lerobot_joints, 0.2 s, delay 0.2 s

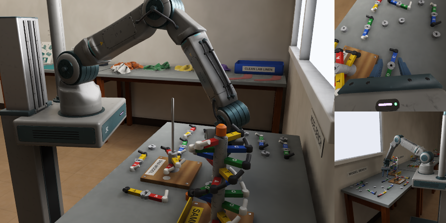R joints 20 57 -6 90 42 66 28, 553 -84 849, -10 64 -76, 99 15 0, 43. Torso joints 564. Base. Camera 489 -999 1253, -11 95 -28, 99 11 -1
{"j1.pos": 19.8, "j2.pos": 57.0, "j3.pos": -5.8, "j4.pos": 89.8, "j5.pos": 42.2, "j6.pos": 66.0, "j7.pos": 28.2, "grip.pos": 39, "t1.pos": 564.2, "forward.pos": 0.0, "left.pos": 0.0, "turn_left.pos": 0.0}

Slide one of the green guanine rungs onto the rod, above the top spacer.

{"j1.pos": 20.0, "j2.pos": 57.7, "j3.pos": -5.5, "j4.pos": 90.0, "j5.pos": 42.8, "j6.pos": 64.9, "j7.pos": 27.8, "grip.pos": 39, "t1.pos": 564.3, "forward.pos": 0.0, "left.pos": 0.0, "turn_left.pos": 0.0}
